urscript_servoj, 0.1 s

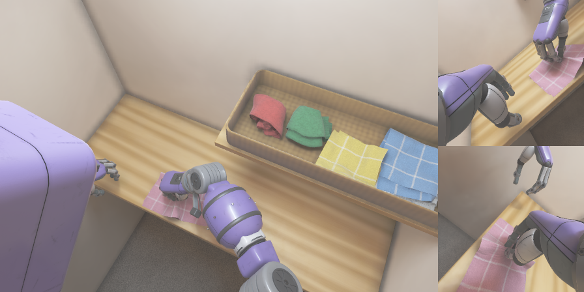R joints 61 14 -69 78 75 -59 -48, 413 89 842, 0 2 -100, -10 99 2, 0, tips 16 42 122, 21 56 125, 4 55 124, -13 52 122. L joints -9 23 15 131 34 -64 -8, 348 272 896, 13 -3 -99, -97 20 -14, 39, tips 15 -20 124, 21 -74 125, 4 -74 126, -13 -75 122. Torso joints 505. Base. Camera 183 -213 1748, 42 26 -87, 44 -90 -5
servoj([1.0670, 0.2525, -1.2085, 1.3536, 1.3017, -1.0214, -0.8397]) # right
rq_move(255) # right
set_thumb([0.016, 0.042, 0.122]) # right
set_index([0.021, 0.056, 0.125]) # right
set_middle([0.004, 0.055, 0.124]) # right
set_ring([-0.013, 0.052, 0.122]) # right
servoj([-0.1553, 0.4026, 0.2639, 2.2834, 0.5976, -1.1194, -0.1352]) # left
rq_move(150) # left
set_thumb([0.015, -0.020, 0.124]) # left
set_index([0.021, -0.074, 0.125]) # left
set_middle([0.004, -0.074, 0.126]) # left
set_ring([-0.013, -0.075, 0.122]) # left
set_torso([0.505])
set_base([0.000, 0.000, 0.0000])

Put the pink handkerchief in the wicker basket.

servoj([1.0496, 0.3378, -1.1821, 1.5115, 1.2480, -1.0115, -0.6759]) # right
set_thumb([0.017, 0.052, 0.118]) # right
set_index([0.021, 0.047, 0.122]) # right
set_middle([0.004, 0.053, 0.123]) # right
servoj([-0.1558, 0.4021, 0.2633, 2.2841, 0.5961, -1.1198, -0.1347]) # left
set_thumb([0.015, -0.019, 0.124]) # left
set_base([0.000, 0.000, -0.0001])
